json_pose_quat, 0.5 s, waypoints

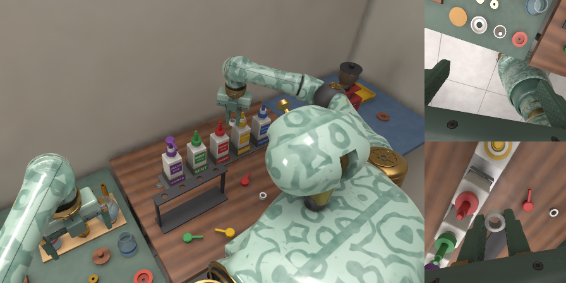R 572 -259 223, -1 1 -100, -79 -61 0, 24. L 388 339 329, 0 0 -100, -1 -100 0, 110. Base. Camera -65 345 993, 55 -44 -71, -61 -79 2
{"right": {"position": [0.572, -0.259, 0.223], "rotation": [0.002, -0.897, 0.442, 0.005], "gripper": 0.024}, "left": {"position": [0.388, 0.339, 0.329], "rotation": [0.001, 1.000, -0.004, -0.001], "gripper": 0.110}, "base": [0.000, 0.000, 0.000]}

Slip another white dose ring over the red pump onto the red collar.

{"right": {"position": [0.615, -0.236, 0.232], "rotation": [0.003, -0.897, 0.442, 0.001], "gripper": 0.019}}
